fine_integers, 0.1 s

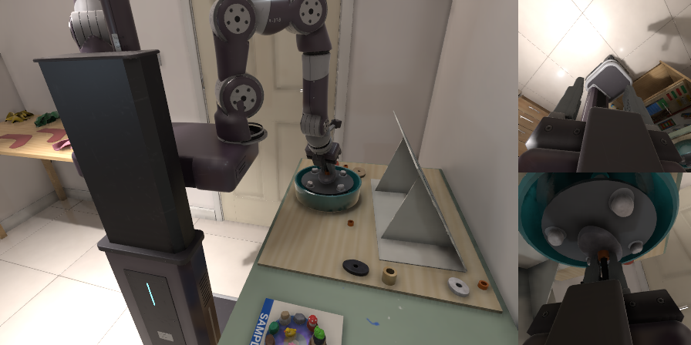R 276 -399 914, 50 -17 -85, 32 95 0, 16. L 295 356 1006, 0 0 -100, 58 -82 0, 66. Base. Camera -603 -441 1367, 84 27 -47, 28 -96 -6
27599,-39861,91393,4174,25613,-1172,1649,29509,35613,100598,29925,9528,-24,6569,0,0,0

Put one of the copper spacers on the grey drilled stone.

27560,-39899,91430,4171,25615,-1172,2849,29507,35619,100596,29928,9530,-4,6569,2,-2,0
